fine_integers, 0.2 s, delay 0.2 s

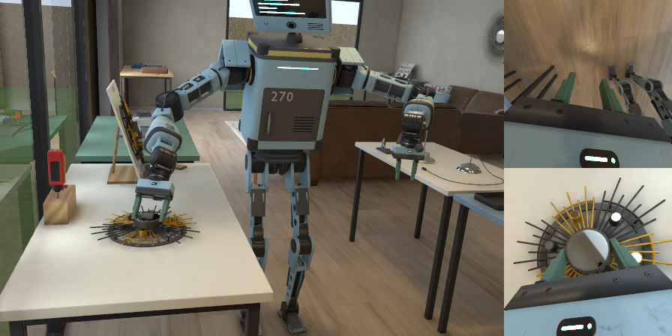R 576 -599 41, 62 -25 -75, -38 -93 0, 77. L 416 365 111, 0 0 -100, -36 -93 0, 45. Base. Camera 1969 -615 598, -94 23 -27, 22 97 5
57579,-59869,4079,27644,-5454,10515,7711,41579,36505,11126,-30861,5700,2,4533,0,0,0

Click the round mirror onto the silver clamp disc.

57709,-60050,3759,27697,-5444,10437,6714,41785,36336,11112,-30841,5697,28,4533,11,-8,3
